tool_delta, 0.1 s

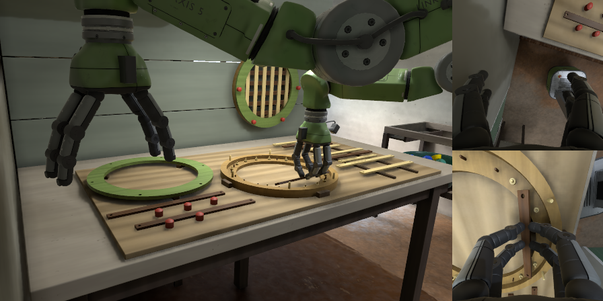R 243 301 918, 0 100 0, 53 0 -85, 4, tips 18 -11 145, 18 9 144, -18 9 145, -18 -13 146. L -144 132 441, 0 100 0, 70 0 72, 126, tips 18 74 147, 18 -74 147, -18 -74 147, -18 74 147. Base. Camera 350, 1 25 97, 100 -3 0

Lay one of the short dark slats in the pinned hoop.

R499503500500500501497t500514493i500487494m500486494r500525486 L500500500500500500500
